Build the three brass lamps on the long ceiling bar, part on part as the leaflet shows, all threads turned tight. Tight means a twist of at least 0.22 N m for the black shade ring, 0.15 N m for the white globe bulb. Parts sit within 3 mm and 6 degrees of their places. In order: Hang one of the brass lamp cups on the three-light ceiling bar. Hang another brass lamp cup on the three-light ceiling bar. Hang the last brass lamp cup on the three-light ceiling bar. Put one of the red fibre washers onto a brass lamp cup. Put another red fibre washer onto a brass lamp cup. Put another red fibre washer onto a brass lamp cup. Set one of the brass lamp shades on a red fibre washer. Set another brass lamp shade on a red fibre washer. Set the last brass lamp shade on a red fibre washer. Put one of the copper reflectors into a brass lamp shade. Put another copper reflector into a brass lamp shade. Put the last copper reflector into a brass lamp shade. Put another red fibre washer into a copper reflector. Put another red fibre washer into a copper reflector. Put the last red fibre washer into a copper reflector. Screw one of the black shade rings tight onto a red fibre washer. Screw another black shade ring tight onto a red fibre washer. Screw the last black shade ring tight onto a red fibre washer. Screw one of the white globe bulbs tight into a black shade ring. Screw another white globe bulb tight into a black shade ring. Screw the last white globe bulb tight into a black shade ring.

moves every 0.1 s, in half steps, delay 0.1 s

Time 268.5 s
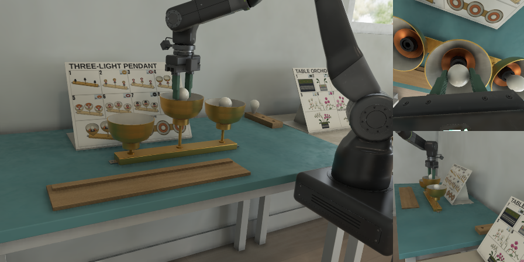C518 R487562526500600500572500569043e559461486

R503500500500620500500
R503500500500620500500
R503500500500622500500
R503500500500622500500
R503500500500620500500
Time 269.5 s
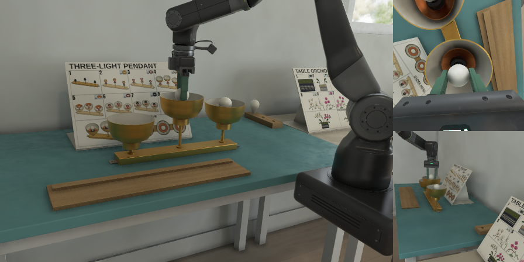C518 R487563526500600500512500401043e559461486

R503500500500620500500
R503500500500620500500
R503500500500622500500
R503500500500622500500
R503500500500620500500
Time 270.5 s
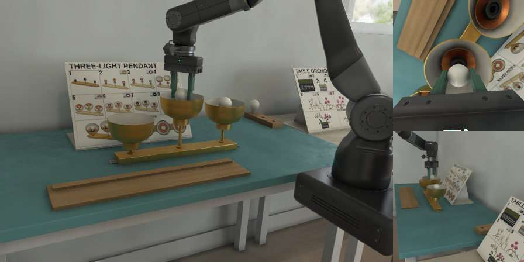C518 R487563526500600500413500550043e559461486

R503500500500620500500
R503500500500620500500
R503500500500594500500
R503500500500548500500
hold
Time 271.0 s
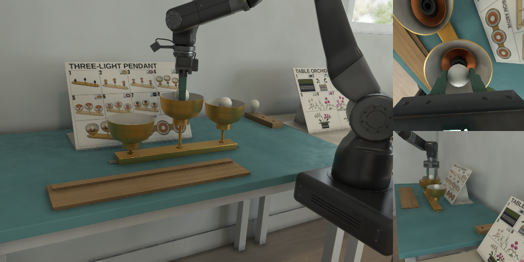C518 R487563526500600500499500600043e559461486

hold
R503500500500500500510
R503500500500500500508
hold
hold
hold
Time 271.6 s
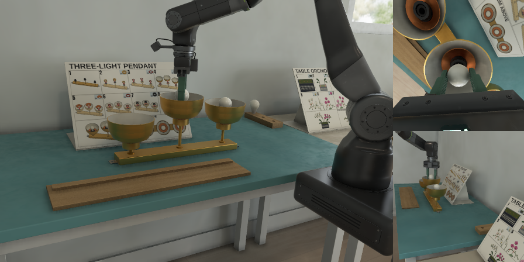C518 R487563526500600500505500600052e559461486

hold
R503498500500492500500
R503498500500450500500
R503498500500406500500
R501498498500384500500
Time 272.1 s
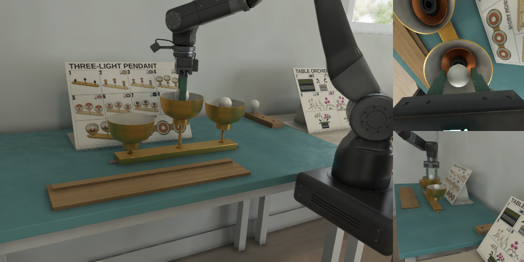C518 R487563526500600500480500598051e559461486

R501498498500378500500
R503498500499378502500
R503498500499378502500
R503498500500378500500
R503498500500378500500
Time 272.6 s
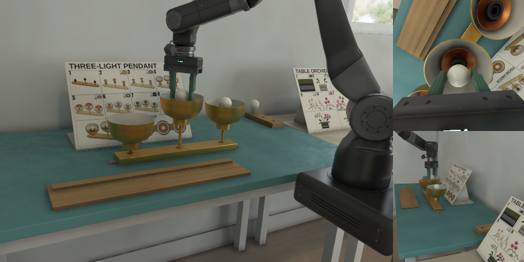C518 R487563526500600500407500537051e559461486

R503498500500380500500
R503498500500380500500
R503498500500378500500
R503498500500378500500
R503498500500378500500
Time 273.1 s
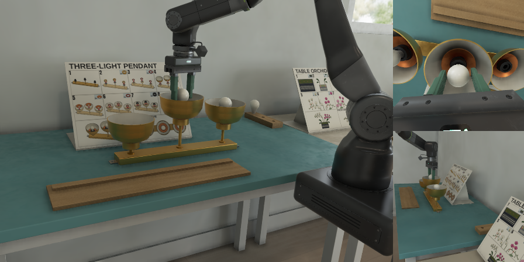C518 R487563526500600500426500433051e559461486

R503498500500378500500
R503500500500378500500
R503500500500378500500
R503498500500380500500
R503498500500380500500
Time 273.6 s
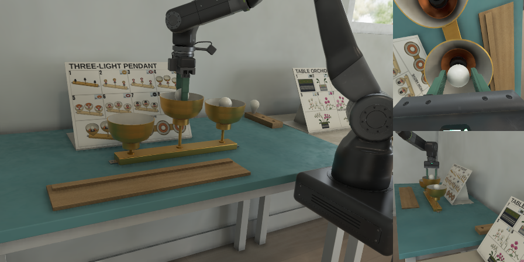C518 R487563526500600500528500404051e559461486

R503498500500378500500
R503498500500378500500
R503498500499378502500
R503498500499386502497
R503498500502428501500
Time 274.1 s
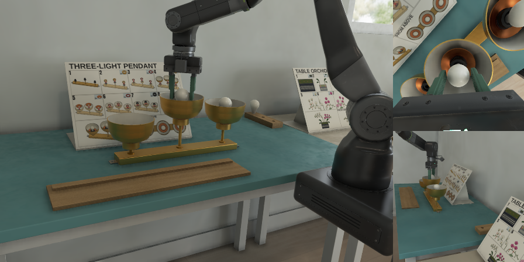C518 R487563526500600500599500483051e559461486

R503498500502474501497
R503498500500496500497
R502498501500500500497
hold
R503498500500500500497
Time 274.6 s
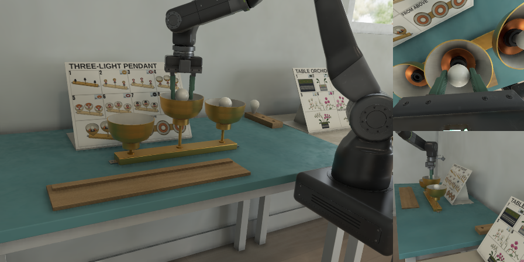C518 R487563526500600500599500515045e559461486

hold
R503498500500500500497
hold
R503498500500508500497
R503498500500550500497
R503498500500596500497
R503498500500618500497
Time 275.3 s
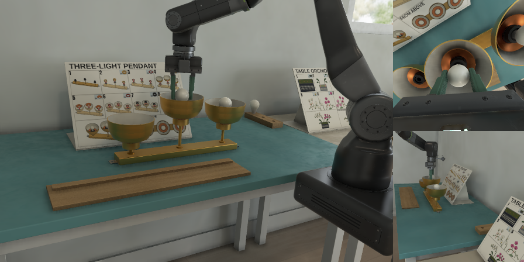C518 R487563526500600500600500509043e559461486

R503498500500620500497
R503498500500620500497
R503498500500622500497
R503498500500622500497
R503498500500622500497
